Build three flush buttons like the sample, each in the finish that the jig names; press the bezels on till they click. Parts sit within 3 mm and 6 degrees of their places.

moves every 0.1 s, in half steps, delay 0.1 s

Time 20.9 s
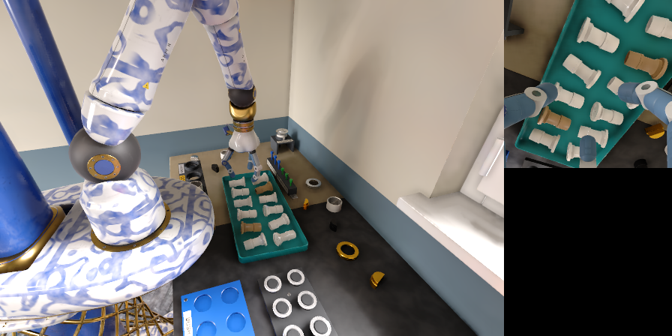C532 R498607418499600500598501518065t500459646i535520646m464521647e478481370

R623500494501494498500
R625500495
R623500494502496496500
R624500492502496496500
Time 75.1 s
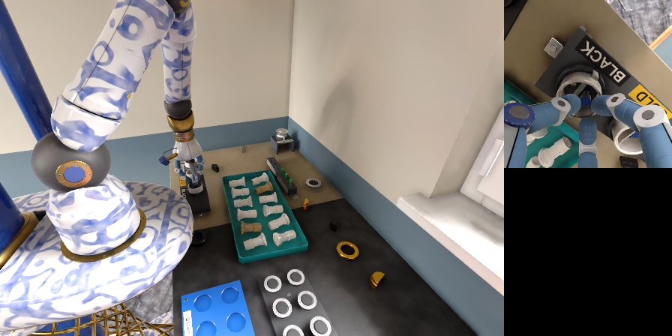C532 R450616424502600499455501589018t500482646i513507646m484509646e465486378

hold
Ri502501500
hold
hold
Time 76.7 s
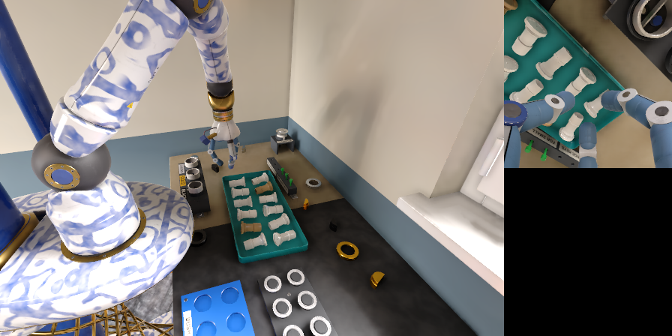C532 R483602428501600500455500589030t500477646i520511646m480511647e475488364

R616500517
R616502517
R618504518
R616510517501500498500
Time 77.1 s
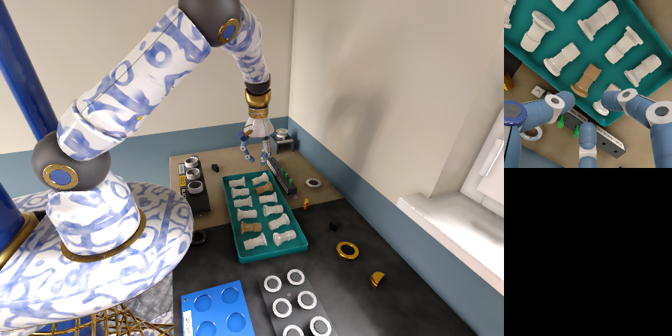C532 R509603432500600500455500589030t500477646i520511646m480511647e485498363

R608524515
R595536515501502498500e538572523
R564544511
R532548507501500498500
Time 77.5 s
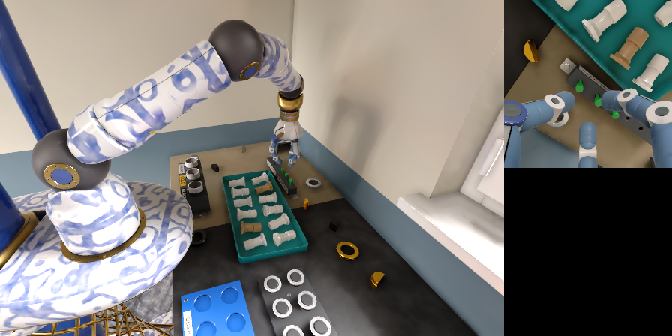C532 R531609435499600500456499590030t500477646i520511646m480511647e494513367

R511534505
R501516503
hold
hold
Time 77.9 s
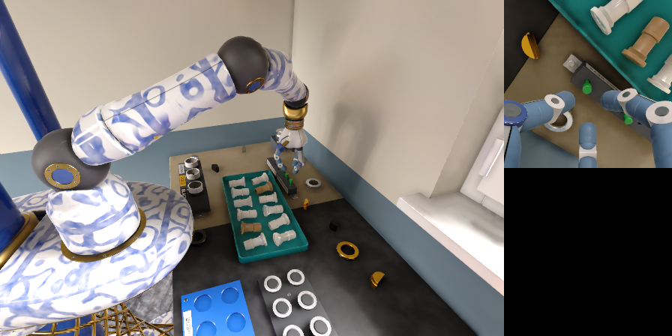C532 R533615435500600500455500590030t500477646i520511646m480511647e496519369

R500500500
hold
R500502500
R500514500
R502528501
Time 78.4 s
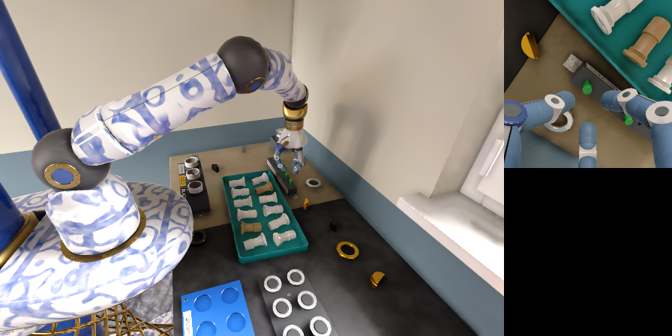C532 R533615435500600501455500590030t500477646i520511646m480511647e496519369

R502540501
R502544501
R502538501
R500528500
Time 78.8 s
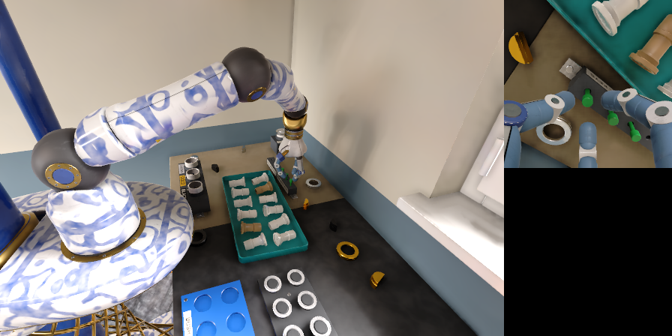C532 R534624435500600500455500589030t500477646i520511646m480511647e497523371

R500518500
R500512500
hold
hold
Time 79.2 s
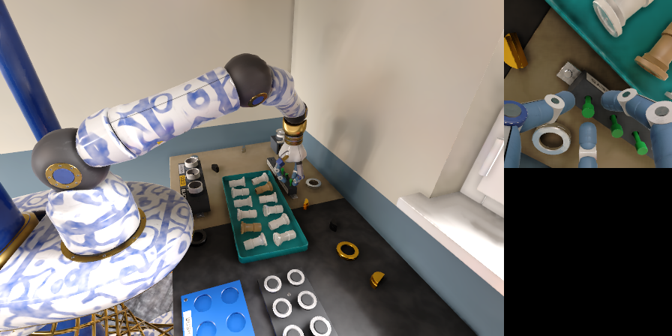C532 R534628435500600500455500590030t500477646i520511646m480511647e498526372

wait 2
Rt500502500i498499500m502499500
Rt500504500i496498500m504498500
Rt500504500m504498500
Rt500504500i496498500m504498500
Rt500504500i496498500m504498500
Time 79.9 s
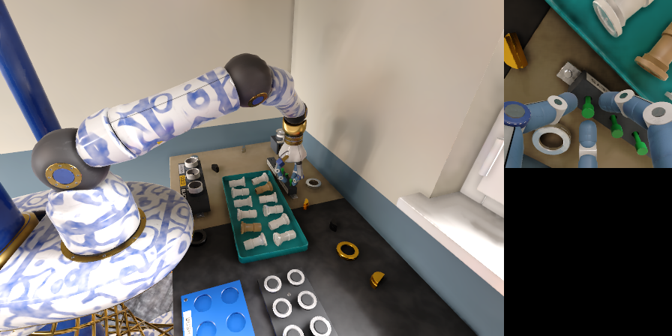C532 R534628435500600500455500590024t500481646i517510646m483510647e498526372

Rt500504500i496498500m504498500
Rt500504500i496498500m504497500
Rt500504500i496498500m505497500
Rt500504500i496498500m505497500
